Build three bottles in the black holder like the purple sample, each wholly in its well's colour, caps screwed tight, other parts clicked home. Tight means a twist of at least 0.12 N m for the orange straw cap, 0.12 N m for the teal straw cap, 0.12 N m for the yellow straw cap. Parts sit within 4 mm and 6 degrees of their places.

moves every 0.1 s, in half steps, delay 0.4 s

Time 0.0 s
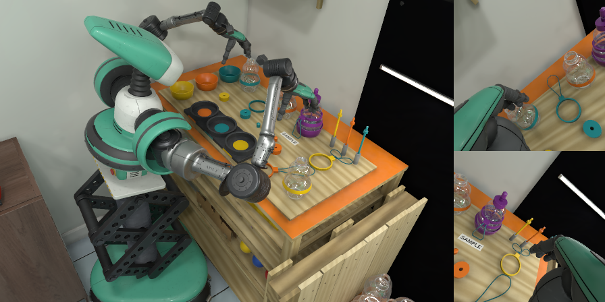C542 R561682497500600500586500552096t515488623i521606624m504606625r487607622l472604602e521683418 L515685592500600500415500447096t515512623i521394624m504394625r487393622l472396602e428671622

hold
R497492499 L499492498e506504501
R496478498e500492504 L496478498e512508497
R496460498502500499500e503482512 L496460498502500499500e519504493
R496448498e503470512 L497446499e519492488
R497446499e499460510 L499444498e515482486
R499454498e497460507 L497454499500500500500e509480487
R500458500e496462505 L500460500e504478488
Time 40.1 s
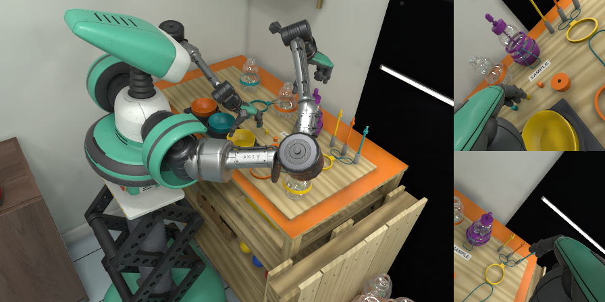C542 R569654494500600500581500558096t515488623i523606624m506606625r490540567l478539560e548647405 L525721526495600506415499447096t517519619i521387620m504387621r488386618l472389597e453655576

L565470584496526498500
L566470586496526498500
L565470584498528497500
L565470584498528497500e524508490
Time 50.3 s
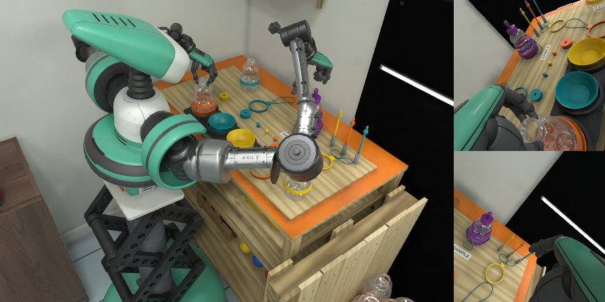C542 R568654493501600500581499558096t515488623i523606624m506606625r490540567l478539560e548647404 L482704578500600499400500508027t515478624i524438624m505435623r490457556l478458551e376665575

L498502501t500501500i500499500m500499500
Lt500501500i500499500
Lt500501500i500498500m500498500
L497500499t500502500i500498500m500498500
Lt500507500i500488500m500489501r500502504l501502502
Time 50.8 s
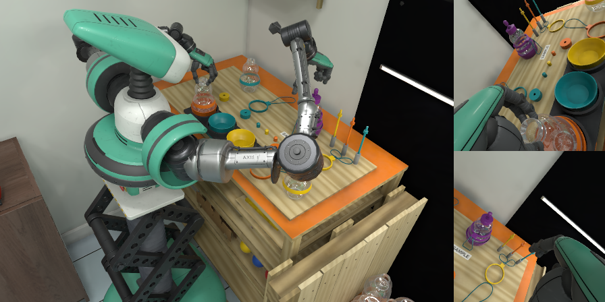C542 R569654493500600500581500558096t515488623i523606624m506606625r490540567l478539560e548647404 L482704578499600498400499508029t515480624i525436625m505434623r490457556l478458551e376665575

L500498500t500505500i499488501m501488502l501502503
L500484500t501502500m501492501r500502507l500502506
L500466500m501498501r500500504
L504446495500496500500r500500503l500500503
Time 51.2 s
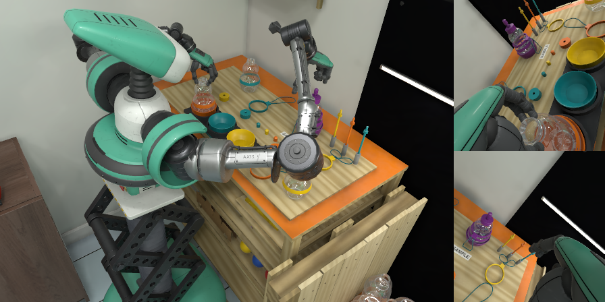C542 R568654494501600500581500558096t515488623i523606624m506606625r490540567l478539560e548647405 L482704578498600498400498508035t514482624i525433625m505431623r490457556l478458551e376665575

L509438485500490500500t500499500r500500502l501500502
L527452457500482500500
L548476430500474500500r500500502l500500502
Re498500501 L561506412502470499500l500500501e561484530
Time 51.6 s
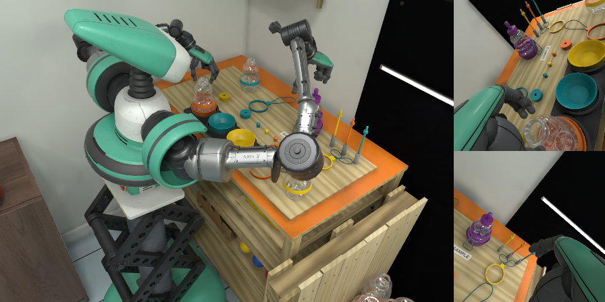C542 R569654494501600500581500558096t515488623i523606624m506606625r490540567l478539560e548647405 L482700578498600498400498508049t515486624i524422626m506421625r490459563l478461557e376664575

L562526411502470499500r500501501e573480530
L561536412501470497500
L561540412499470498500
L560542411499470498500
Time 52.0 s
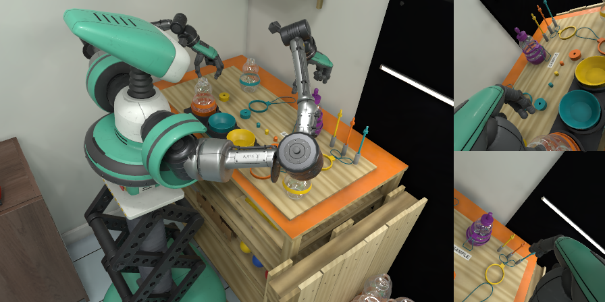C542 R568654494501600500581500558096t515488623i523606624m506606625r490540567l478539560e548647404 L489692568499600498400498493048t515485624i524422626m507422625r490459565l479461559e382663579

L561540410499470498500
L561540410501470497500e647486497
L562540411502470499500
L561540412502470499500
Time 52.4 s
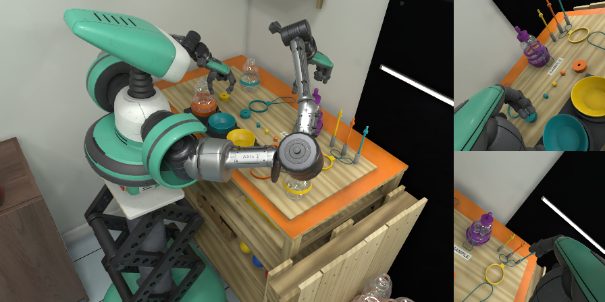C542 R568654494501600500581500558096t515488623i523606624m506606625r490540567l478539560e548647404 L501699550499600499404499473048t515485624i524422626m507422625r490460566l479461560e400659585

L560540411499470498500
L560538411499470498500e641508435
L560540411500472500500e633510421
L560540411502472499500e620516413
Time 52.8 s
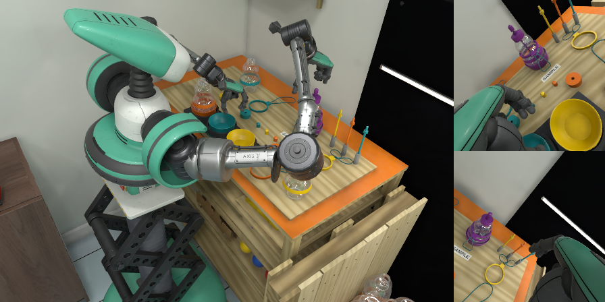C542 R569654494501600500581500558096t515488623i523606624m506606625r490540567l478539560e548647404 L514708533500600500411500454048t515485624i524422626m507422625r490460566l479461560e429657585

L560542411502472499500e607526404
L556548413501470497500e593532399
L552556420501470497500e576538400
L542562436502474499500e554548414
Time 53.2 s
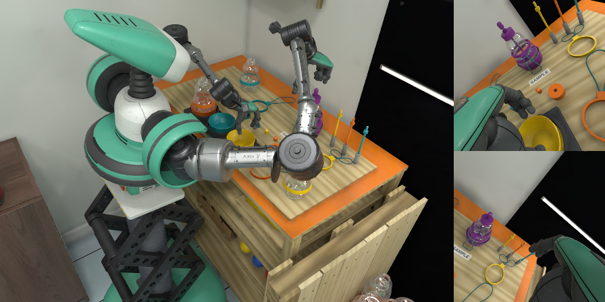C542 R569654494501600500581500558096t515488623i523606624m506606625r490540567l478539560e548647404 L526716515500600500423500436048t515485624i524422626m507422625r490460566l479461560e458659573

L531564455500480500500e532566435
L516554476499488498500e513568464
L506540491e499558487
L500520500e496534498
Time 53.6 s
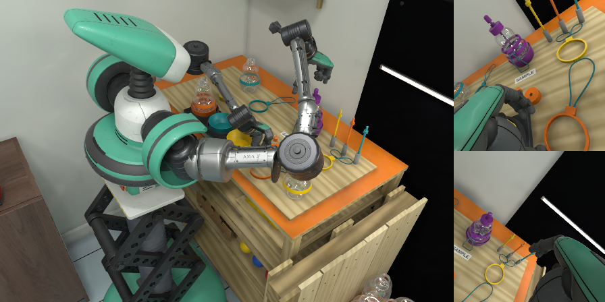C542 R569654493501600500581500558096t515488623i523606624m506606625r490540567l478539560e548647404 L538726498501600501438502422048t515485624i524422626m507422625r490460566l479461560e477665553

hold
L498500501500500500500
hold
L500500500
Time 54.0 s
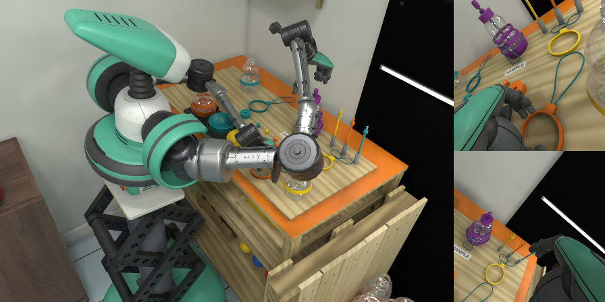C542 R569654494500600500581500558096t515488623i523606624m506606625r490540567l478539560e548647404 L541736494501600501444502417048t515485624i524422626m507422625r490460566l479461560e481677544

Lt500501500i500498500
Lt500506501i500491501m500495501r500501505l500500501
Lt500516501i499482501m499486501r499499525l501503513
Lt500523499i498479499m498478500r496474550l499491538
Lt500520498i498483497m498479499r496439547l494458546
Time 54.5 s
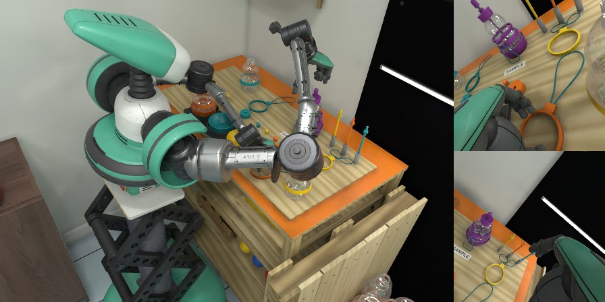C542 R569654494500600500581500558096t515488623i523606624m506606625r490540567l478539560e548647404 L541737494501600501444502417048t515485624i524422626m507422625r490460566l479461560e481679544

Lm498486499r498440526l491438527
Li499496499r501466505l495451504
Lr501485498l499474493
Ll500490495
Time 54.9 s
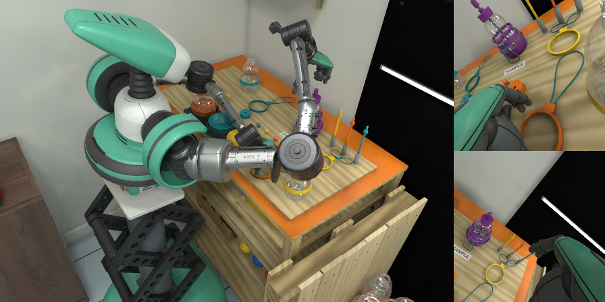C542 R569654494500600500581500558096t515488623i523606624m506606625r490540567l478539560e548647404 L541737494501600501444502417080t515500625i523404627m506407626r489457596l480464578e481679544

L500506500
L500520500e495528496
L499530498l500498499e492542495
L499532498e491538496
